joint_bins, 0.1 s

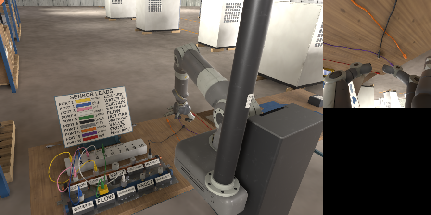R joints 9 70 -18 75 -5 15 -43, 739 -316 111, 29 -36 -89, 86 50 8, 26, tips 0 -26 158, 30 125 157, 0 24 160, -30 125 157. Torso joints 983. Base. Camera -364 541 898, 76 -47 -45, -51 -86 3

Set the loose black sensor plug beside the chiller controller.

128 135 125 122 129 117 131 44 128 128 128 128 128 128 128 128 128 128 128 128 128 128 128 128
